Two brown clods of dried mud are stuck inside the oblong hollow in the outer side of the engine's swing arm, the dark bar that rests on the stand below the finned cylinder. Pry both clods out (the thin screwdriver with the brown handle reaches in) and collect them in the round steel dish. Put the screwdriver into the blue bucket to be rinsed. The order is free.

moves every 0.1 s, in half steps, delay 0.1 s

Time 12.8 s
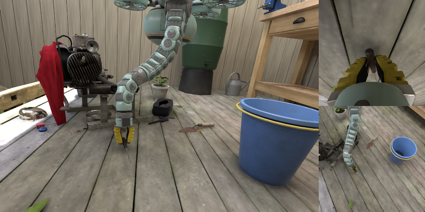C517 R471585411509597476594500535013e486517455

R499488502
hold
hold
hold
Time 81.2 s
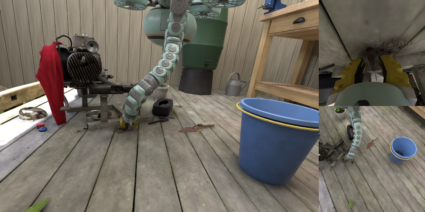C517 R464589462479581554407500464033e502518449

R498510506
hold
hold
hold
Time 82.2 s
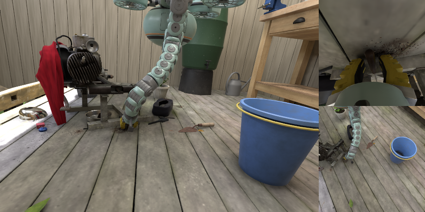C517 R464591463479582554407500464033e500519450

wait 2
R500500500500500500467
hold
R500500500
hold
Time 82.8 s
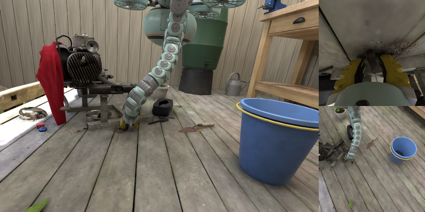C517 R464591463479582554407500464033e501519450

hold
hold
hold
hold
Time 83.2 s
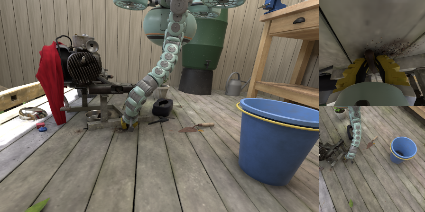C517 R464591463479582554407500464016e501519450

hold
hold
hold
R504496487
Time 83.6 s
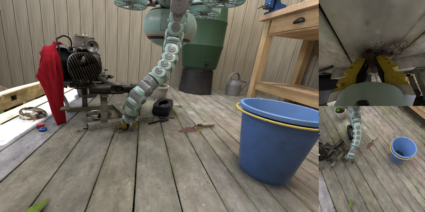C517 R464591463479582554407500464014e501519450

R512488470
R520480447
R525478432
R527478425
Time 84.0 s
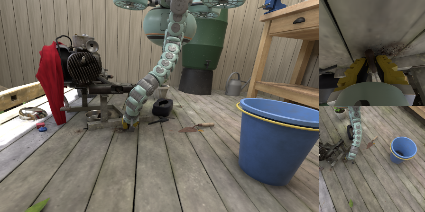C517 R467589458479582554407500464013e502517447

R524478428
R522472434496498499500
R520462435489496494500
R518462441480496489500
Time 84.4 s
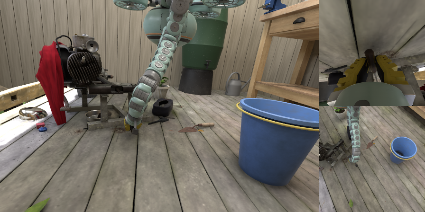C517 R472584443478582553407500462013e498512440

R511464468480494489500
R503468492482494490500
R497470503484492491500
R490466505480492489500
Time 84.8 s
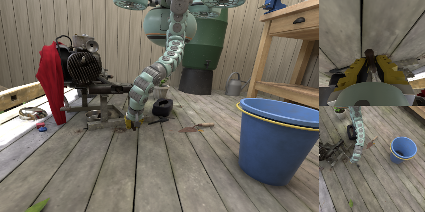C517 R474577435483590541409502460013e508506437

R487460506475492487500
R491458509473492485500
R494460506475490485500
R492458499473488485500
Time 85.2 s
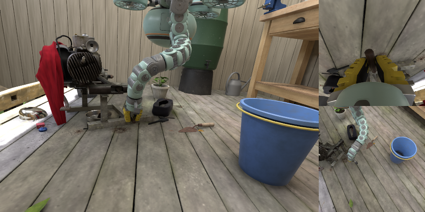C517 R473569437490596525411503455013e512498436

R488454498470488484500
R486450497468488483500
R488450498468488483500e473494516
R491454497470488484500e469502517
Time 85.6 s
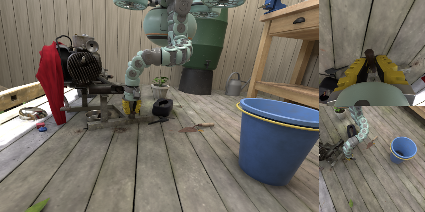C517 R471560438500600504415502448013e511495439

R491460497473488485500e469506517
R494472498480492489500e474510515
hold
R499496496497498497500
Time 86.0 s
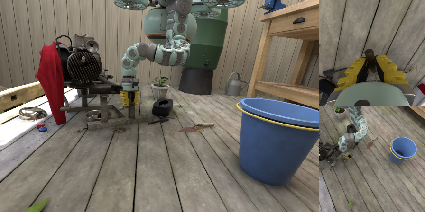C517 R470552438509599487418500442013e506496443

hold
hold
hold
R497494501
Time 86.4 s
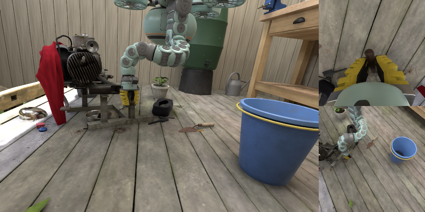C517 R470552438511598485419500441013e505496443

R497482501e500482500
R500466500e500464500
R501452498e500450500
R501442498e501446498
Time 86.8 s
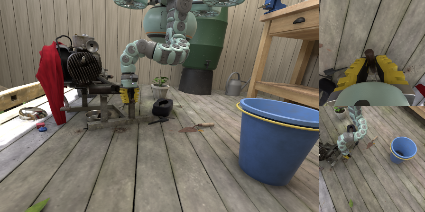C517 R470548438511598485419500441013e505493443

R500444500e501450498
R500450500e501454498
R500458500e500458500
R500458500e500456500
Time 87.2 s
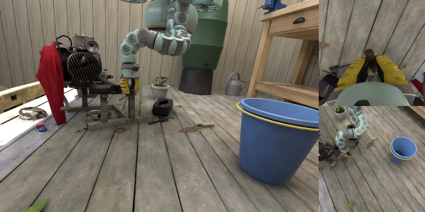C517 R470537438510598485419500441013e505483443

R500458500e500456500
R500458500e500458500
R500458500e500460500
R500460500e500460500
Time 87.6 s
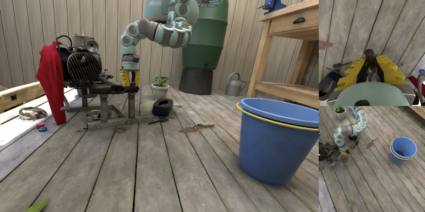C517 R470529438511598485419500441013e505474442

R500460500e500460500
R500466500e499462502
R500474500e501466503
hold
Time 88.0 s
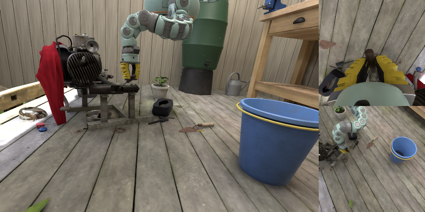C517 R470521438511598485419500441013e505466443

hold
hold
hold
hold
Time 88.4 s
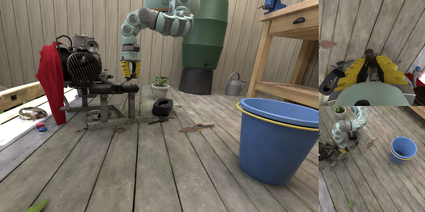C517 R470519438511598485419500442013e505464443

R492504510
R485510520502502501500
R478512528
R479510527502504501500
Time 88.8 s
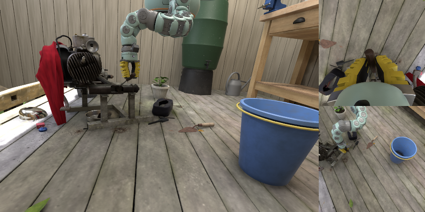C517 R469520440511598486419500442013e503465444

R479508525500504500500
R480506521500504500500
R487504513
hold
